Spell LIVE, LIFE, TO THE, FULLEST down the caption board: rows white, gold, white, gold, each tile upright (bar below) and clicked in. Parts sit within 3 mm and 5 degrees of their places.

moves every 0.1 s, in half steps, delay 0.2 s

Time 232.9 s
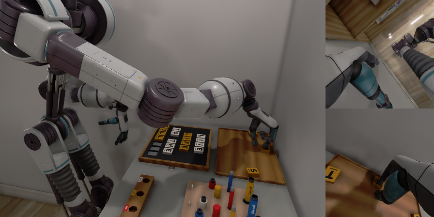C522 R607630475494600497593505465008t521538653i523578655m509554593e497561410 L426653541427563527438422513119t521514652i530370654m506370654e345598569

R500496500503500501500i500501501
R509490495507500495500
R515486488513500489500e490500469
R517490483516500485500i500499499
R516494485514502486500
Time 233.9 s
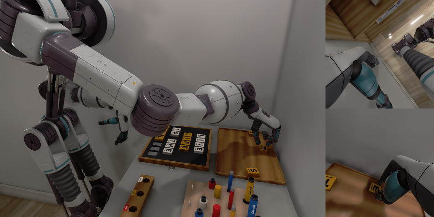C522 R610627473504600509593500464008t521538653i523578654m509554593e494563402 L427653541427563527438422513119t521514652i530370654m506370654e345598569

R507506506500498500500
R512510508
R511514506
R506514504
R503514501
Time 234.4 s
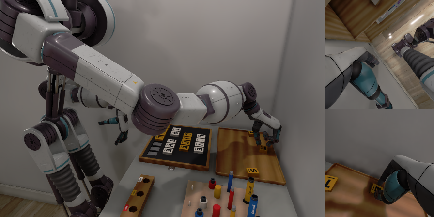C522 R611629474503600509594500465008t521538653i523578654m509554593e494563404 L426653541427563527438422513119t521514652i530370654m506370654e345598569

R500510500
hold
R500502500
Rt500501500
Rt500504500i500497500
hold
Rt500505500i500496500
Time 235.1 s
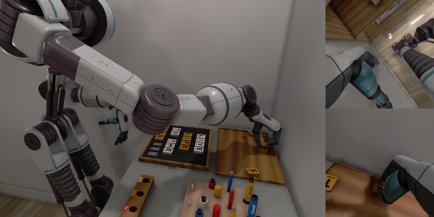C522 R612631474503600509594500465007t521538653i523578654m509554593e494564406 L426653541427563527438422513119t521514652i530370654m506370654e345598569

Rt500505500i500495500
Rt500506500
Rt500506500i501494500
Rt500506500i501494500
Rt501504499i501496499
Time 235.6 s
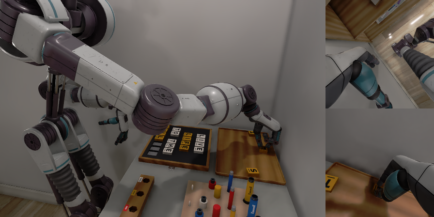C522 R612631474504600509594500465000t521543654i524573655m509554593e494564406 L426653541427563527438422513119t521514652i530370654m506370654e345598569

Rt501510496i501491496m500500497
Rt502516494i503485494m500499496
Rt502518494i503483494m500499496
Rm500500496
Rm500500496
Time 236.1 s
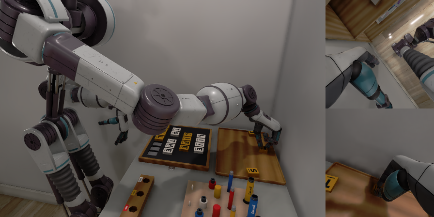C522 R612631474504600509594500465000t521543654i525573655m509554590e494564406 L426653541427563527438422513119t521514652i530370654m506370654e345598569

Rt502518494m500500496
hold
Rm500500496
hold
R500498500m500500496
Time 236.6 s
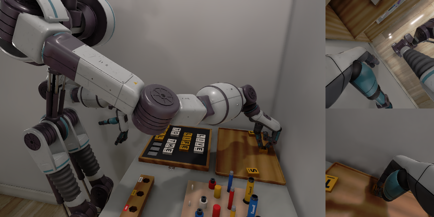C522 R612631474504600509594500465000t521543654i525573655m509554584e494564405 L426653541427563527438422513119t521514652i530370654m506370654e345598569

R500488500
R500476500m500501498
R497468499
R483472500500494500500m500502499e499486475
R465478503500486500500
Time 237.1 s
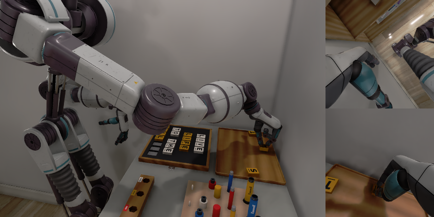C522 R612627474504600509594500465000t520544654i525573655m509554580e494563405 L427653541427563527438422513119t521514652i530370654m506370654e345598569

R439484504499474503500
R412492506499464503500
R390496508499456503500e456506410
R375498510499452503500e452500405
R371496509499448503500e450494410
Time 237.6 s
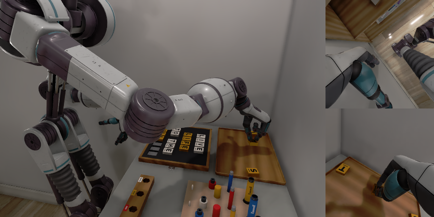C522 R596623475502600508599500486000t520544654i525573655m509556579e490563392 L427653541427563527438422513119t521514652i530370654m506370654e345598569

R371500509500446504500e449492419
R371500511501448504500e452488426
R370502512502448506500e454486432
R369502510502446506500e458480437
R371500509502446506500e463478444
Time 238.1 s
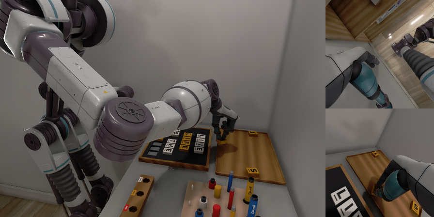C522 R562622478498600506595500533000t520544654i525573655m509556579e477562369 L426653541427563527438422513119t521514652i530370654m506370654e345598569

R370502512502448506500e466478451
R371500511504448505500e470476456
R371500511505448507500e474474461
R373502511505448507500e479476467
R382500511504452505500e484478474
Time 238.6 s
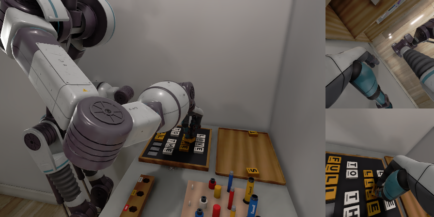C522 R527622480492600505568502573000t520544654i525573655m509556579e467556355 L426653541427563527438422513119t521514652i530370654m506370654e345598569

R394502509504458505500
R415506507504466505500
R436508506502472506500
R458512503502482506500
R477514502501490504500
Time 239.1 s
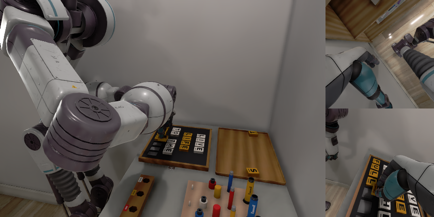C522 R499623483488599504536500593000t520544654i525573655m509556579e461552348 L426653541427563527438422513119t521514652i530370654m506370654e345598569

R492516501
R498512501
R500508500
hold
hold
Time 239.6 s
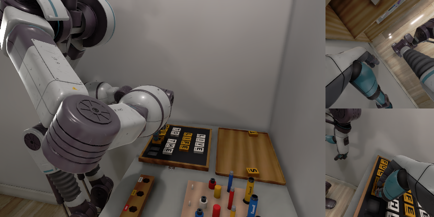C522 R494626483486599504530500596000t520544654i525573655m509556579e461553348 L426653541427563527438422513119t521514652i530370654m506370654e345598569

hold
R500502500500502500500
R501506497500504500500
R501508497500504500500
R500510500
R500510500
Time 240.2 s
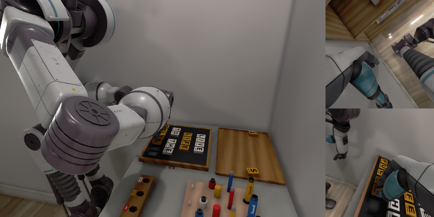C522 R494627483486599504531501595000t520544654i525573655m509556579e460554348 L426653541427563527438422513119t521514652i530370654m506370654e345598569

R500512500
R500514500
R500520500
R500528500
R499532498
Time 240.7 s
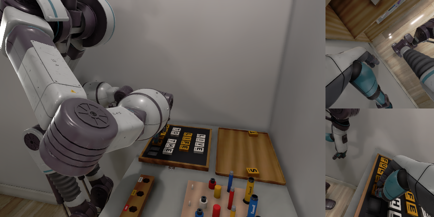C522 R494629483486599504532500595000t520543654i525572655m509556579e460555348 L426653541427563527438422513119t521514652i530370654m506370654e345598569

R499532498
hold
R499524498
R499514498e500500500
R499508498
R499502498
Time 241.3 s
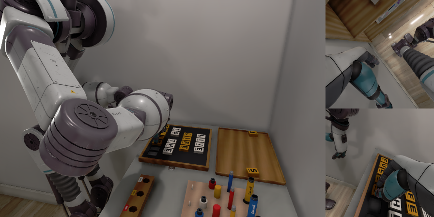C522 R494629483486599504532500595001t520543654i525572655m509556579e460556349 L426653541427563527438422513119t521514652i530370654m506370654e345598569

R499500498
hold
R500500500
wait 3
R500498500
hold
hold
R500500500t503516495i502485495m500500501
Rt502508497i500493497m500499506
Rt501499499i499502499m500498510
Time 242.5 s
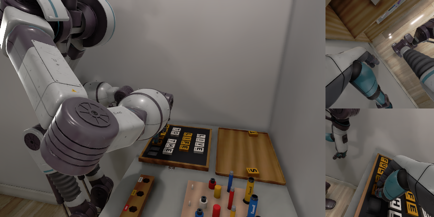C522 R494629483486599504532500595000t520543654i525572655m509556579e460555348 L427653541427563527438422513119t521514652i530370654m506370654e345598569

Rt501500500i499500500m500500508
R500492500t502497500i499504500m500500503
R502484499t501493500i499507500m500500503
R513482490499506498500t500492500i499507500m500500503
R530484482499512498500t500495500
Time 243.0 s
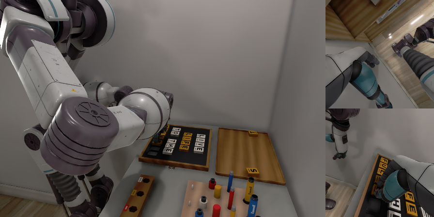C522 R494628483486599504532500595003t521541653i524575655m509555588e460554348 L427653541427563527438422513119t521514652i530370654m506370654e345598569

R552488469497522499500m500500502
R575490456497532499500m500500502
R592496443497540499500e485490482
R604498436497544497500e486492486
R610500434497546497500e488498492
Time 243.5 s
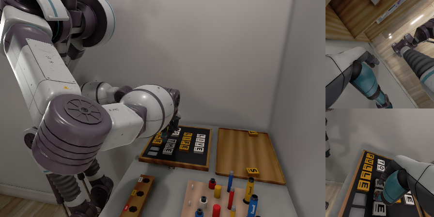C522 R508624475488599505550501587012t521535653i523581655m509554593e458552345 L426653541427563527438422513119t521514652i530370654m506370654e345598569

R610500436499546496500e492504497
R610502436499546496500e498508501
R610502434497546497500e502510506
R611498433497546497500e509510512
R612500435499546496500e513512516
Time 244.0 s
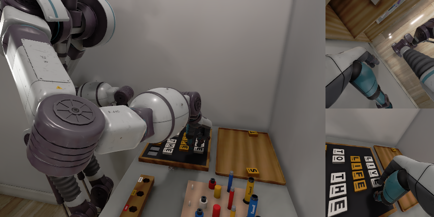C522 R537624457492599508581502558012t521535653i523581655m509555593e456552343 L426653541427563527438422513119t521514652i530370654m506370654e345598569

R610502436499548496500e518512519
R608500435499546496500e522512524
R602502441499542496500e525512527
R591504447499538496500e528512528
R574508458499532498500e525512525
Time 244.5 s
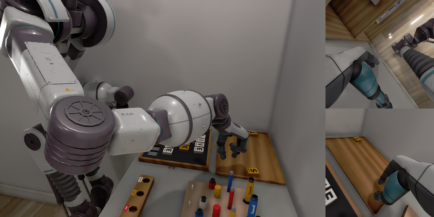C522 R567624440496600509598502520012t521535653i523581655m509555593e460554348 L426653541427563527438422513119t521514652i530370654m506370654e345598569

R554510468499524498500e519512521
R535512480499516496500e511510517
R519516488499508498500
R507512497499504498500
hold
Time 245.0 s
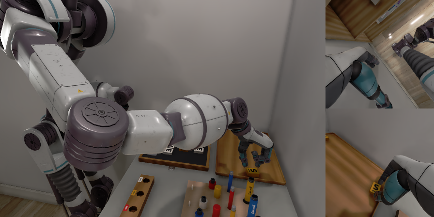C522 R583627430500600510600501497012t521535653i523581655m509555593e466556354 L427653541427563527438422513119t521514652i530370654m506370654e345598569

hold
hold
R507506506500498500500
R513512510
R511514511
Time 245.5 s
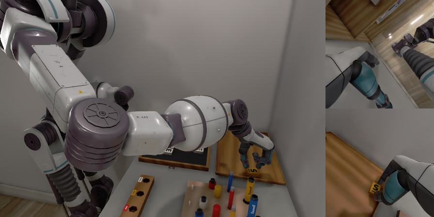C522 R583628430500600510600500496012t521535653i523581655m509555593e466557355 L426653541427563527438422513119t521514652i530370654m506370654e345598569

R505514507
R501512502
R500510500
hold
hold
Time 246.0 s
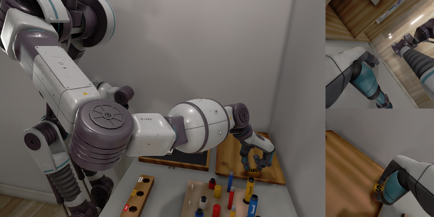C522 R585631432500600510600500496012t521535653i523581655m509555593e467559357 L426653541427563527438422513119t521514652i530370654m506370654e345598569

Rt500501500i500497500
Rt500505500i501494500
Rt500508500i501494500
Ri501493500
Ri501493500
Ri501495498
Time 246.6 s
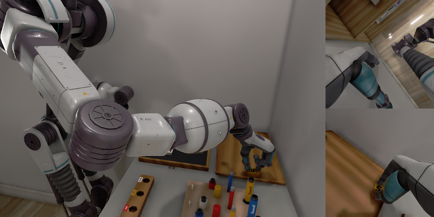C522 R585631432500600510600500496006t521539653i524576655m509555593e467559357 L426653541427563527438422513119t521514652i530370654m506370654e345598569

Rt501509497i502489496m500500497
Rt502516495i503484494m500499496
Rt502517494i503482494m500499496
Rm500500496
Rm500500496
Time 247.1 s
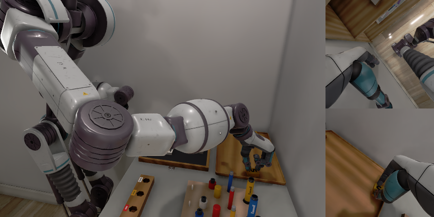C522 R585631432500600510600500496005t521539654i525575655m509554590e467559357 L426653541427563527438422513119t521514652i530370654m506370654e345598569

Rt502517495m500500496
hold
Ri502483494m500500496
R500496500
R500488500m500500496
